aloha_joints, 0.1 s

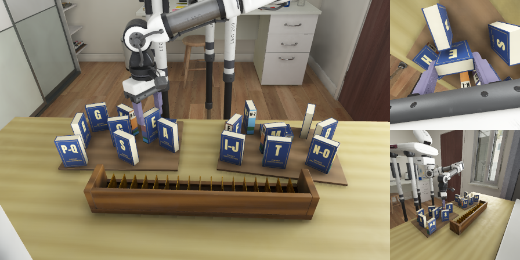R joints -19 106 101 121 82 73 -135, 559 -266 849, 0 0 -100, 58 -81 0, 60. Torso joints 602. Base. Camera 1212 -307 1259, -78 21 -59, 27 96 -2
[-0.331, 1.841, 1.757, 2.114, 1.429, 1.281, -2.358, 0.54, 0.602, 0.000, 0.000, 0.000]

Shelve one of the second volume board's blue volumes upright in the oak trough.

[-0.367, 1.910, 1.623, 2.103, 1.301, 1.363, -2.314, 0.48, 0.602, 0.000, 0.000, 0.000]
